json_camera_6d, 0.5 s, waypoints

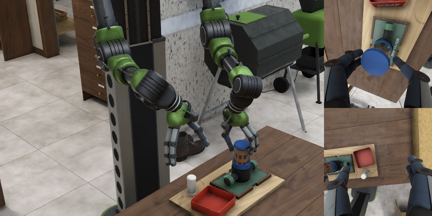R 79 129 1504, 25 95 21, -74 32 -59, 126, tips 0 -75 146, 12 74 147, -12 74 147. L 273 137 1726, 22 93 28, -72 -3 69, 68, tips 0 43 146, 12 -42 147, -12 -41 147. Base. Camera 1844, -4 -90 -44
{"right": {"position": [0.079, 0.129, 1.504], "rotation": [0.626, 0.009, -0.780, -0.740, 0.323, -0.590], "gripper": 0.126, "thumb": [0.000, -0.075, 0.146], "index": [0.012, 0.074, 0.147], "middle": [-0.012, 0.074, 0.147]}, "left": {"position": [0.273, 0.137, 1.726], "rotation": [-0.654, 0.358, -0.667, -0.723, -0.035, 0.690], "gripper": 0.068, "thumb": [0.000, 0.043, 0.146], "index": [0.012, -0.042, 0.147], "middle": [-0.012, -0.041, 0.147]}, "base": [0.000, 0.000, 0.000]}

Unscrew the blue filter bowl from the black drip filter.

{"right": {"position": [0.079, 0.129, 1.504], "rotation": [0.626, 0.009, -0.780, -0.740, 0.322, -0.590], "gripper": 0.126, "thumb": [0.000, -0.075, 0.146], "index": [0.012, 0.074, 0.147], "middle": [-0.012, 0.074, 0.147]}, "left": {"position": [0.275, 0.137, 1.726], "rotation": [-0.926, -0.134, 0.353, 0.374, -0.191, 0.908], "gripper": 0.068, "thumb": [0.000, 0.043, 0.146], "index": [0.012, -0.042, 0.147], "middle": [-0.012, -0.042, 0.147]}, "base": [0.000, 0.000, 0.000]}
